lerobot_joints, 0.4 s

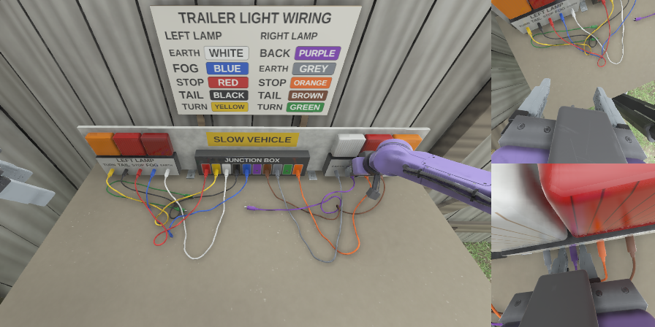R joints 105 62 57 93 -89 -52 53, 625 -367 62, 51 1 -86, 0 -100 -1, 23. L joints 136 102 81 122 -28 -129 40, 375 406 303, 32 -20 -92, -54 -84 0, 80. Torso joints 748. Base. Head 0 46. Camera 130 1 625, 69 1 -72, 1 -100 0
{"right_j1.pos": 105.3, "right_j2.pos": 62.2, "right_j3.pos": 57.4, "right_j4.pos": 93.2, "right_j5.pos": -89.1, "right_j6.pos": -52.2, "right_j7.pos": 52.5, "right_grip.pos": 25, "left_j1.pos": 136.0, "left_j2.pos": 102.0, "left_j3.pos": 80.9, "left_j4.pos": 122.0, "left_j5.pos": -27.6, "left_j6.pos": -129.3, "left_j7.pos": 39.6, "left_grip.pos": 85, "t1.pos": 748.3, "forward.pos": 0.0, "left.pos": 0.0, "turn_left.pos": 0.0, "pan.pos": 0.5, "tilt.pos": 46.4}

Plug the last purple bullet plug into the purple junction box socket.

{"right_j1.pos": 107.2, "right_j2.pos": 64.0, "right_j3.pos": 57.3, "right_j4.pos": 95.6, "right_j5.pos": -88.8, "right_j6.pos": -54.2, "right_j7.pos": 53.3, "right_grip.pos": 25, "left_j1.pos": 136.0, "left_j2.pos": 102.0, "left_j3.pos": 81.0, "left_j4.pos": 122.0, "left_j5.pos": -27.6, "left_j6.pos": -129.3, "left_j7.pos": 39.7, "left_grip.pos": 85, "t1.pos": 748.4, "forward.pos": -0.1, "left.pos": 0.0, "turn_left.pos": 0.0, "pan.pos": 0.5, "tilt.pos": 46.4}
